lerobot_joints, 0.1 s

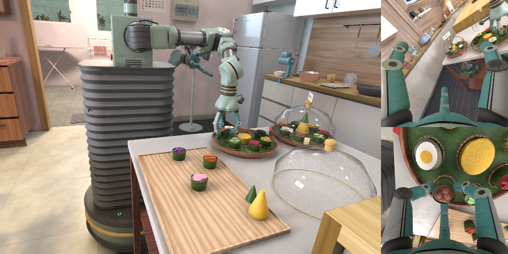R joints 94 -10 114 119 -58 -80 8, 348 -429 779, 0 0 -100, -9 -100 0, 43, tips 0 -30 147, 24 14 146, -26 15 146. L joints 20 27 -19 141 -141 64 -116, 434 27 998, 52 -85 -7, -85 -51 -12, 142, tips 0 82 147, 71 -41 147, -71 -41 147. Torso joints 291. Base. Camera -57 -1217 1110, 29 89 -35, 95 -30 5
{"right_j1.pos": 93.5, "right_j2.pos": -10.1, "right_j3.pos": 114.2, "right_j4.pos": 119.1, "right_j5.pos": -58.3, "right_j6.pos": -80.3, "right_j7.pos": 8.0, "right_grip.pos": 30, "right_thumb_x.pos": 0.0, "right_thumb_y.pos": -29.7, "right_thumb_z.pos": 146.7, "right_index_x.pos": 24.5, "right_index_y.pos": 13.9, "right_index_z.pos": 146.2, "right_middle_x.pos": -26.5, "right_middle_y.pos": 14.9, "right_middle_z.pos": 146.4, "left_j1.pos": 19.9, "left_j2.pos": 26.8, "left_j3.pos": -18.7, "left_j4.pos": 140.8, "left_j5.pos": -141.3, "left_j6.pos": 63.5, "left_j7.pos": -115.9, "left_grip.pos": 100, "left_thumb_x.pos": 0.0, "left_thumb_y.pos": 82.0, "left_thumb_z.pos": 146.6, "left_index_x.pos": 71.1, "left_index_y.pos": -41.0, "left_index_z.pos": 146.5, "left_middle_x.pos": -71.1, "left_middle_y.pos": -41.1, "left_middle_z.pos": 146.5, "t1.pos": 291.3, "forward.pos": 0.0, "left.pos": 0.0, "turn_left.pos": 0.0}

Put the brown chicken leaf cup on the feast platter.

{"right_j1.pos": 92.8, "right_j2.pos": -9.8, "right_j3.pos": 114.9, "right_j4.pos": 119.0, "right_j5.pos": -56.9, "right_j6.pos": -79.8, "right_j7.pos": 7.5, "right_grip.pos": 20, "right_thumb_x.pos": 0.0, "right_thumb_y.pos": -24.0, "right_thumb_z.pos": 145.0, "right_index_x.pos": 18.3, "right_index_y.pos": 10.2, "right_index_z.pos": 143.9, "right_middle_x.pos": -20.1, "right_middle_y.pos": 10.5, "right_middle_z.pos": 144.4, "left_j1.pos": 19.9, "left_j2.pos": 26.8, "left_j3.pos": -18.7, "left_j4.pos": 140.8, "left_j5.pos": -141.3, "left_j6.pos": 63.5, "left_j7.pos": -115.9, "left_grip.pos": 100, "left_thumb_x.pos": 0.0, "left_thumb_y.pos": 82.0, "left_thumb_z.pos": 146.6, "left_index_x.pos": 71.1, "left_index_y.pos": -41.0, "left_index_z.pos": 146.5, "left_middle_x.pos": -71.1, "left_middle_y.pos": -41.1, "left_middle_z.pos": 146.5, "t1.pos": 291.3, "forward.pos": 0.1, "left.pos": 0.0, "turn_left.pos": 0.0}
